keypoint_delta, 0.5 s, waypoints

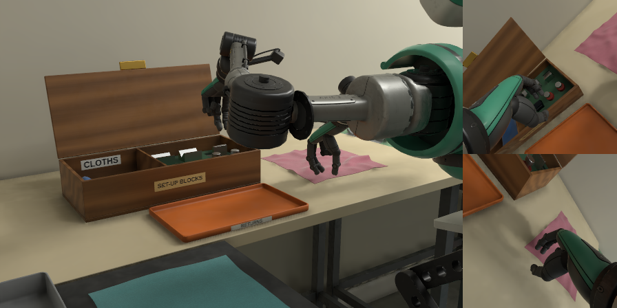R 237 398 1261, 19 98 0, -67 12 73, 33, tips 15 23 124, 24 72 126, 6 71 125, -10 40 66, -21 39 59. L -14 270 1194, 0 100 1, 38 1 -93, 34, tips 15 -24 124, 23 -73 125, 6 -73 125, -10 -40 65, -21 -39 59. Base. Camera 434, 0 27 96, 100 1 0

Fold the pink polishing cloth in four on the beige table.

R537482555489504492487500505t500497500i499501500m500503500r500501500l500500500 L531501527504500494497500503t500505500i501499500m501499500r500500501l500500500 B500500500
